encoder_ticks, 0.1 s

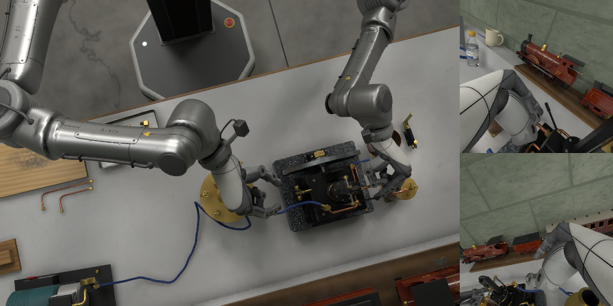R joints 94 44 -64 90 -120 57 -68, 714 78 411, 23 73 -64, 95 -31 0, 17, tips 15 27 134, 16 74 135, 7 47 80, -11 44 71. L joints 34 49 -29 106 14 -68 120, 774 332 232, 66 -45 -60, -57 -82 0, 0, tips 23 -48 86, 19 -52 134, 7 -47 80, -11 -43 72. Torso joints 816. Camera 715 -20 1322, -11 3 -99, 25 97 0
3113,2547,1317,3077,679,2700,1276,17,15,27,134,16,74,135,7,47,80,-11,44,71,2439,2609,1722,3259,2205,1278,3415,0,23,-48,86,19,-52,134,7,-47,80,-11,-43,72,816

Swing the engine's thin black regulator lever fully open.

3113,2547,1317,3077,679,2700,1276,17,15,27,134,17,74,135,6,47,80,-11,43,71,2443,2607,1721,3261,2206,1272,3415,0,23,-48,86,18,-52,134,7,-47,80,-11,-43,72,816
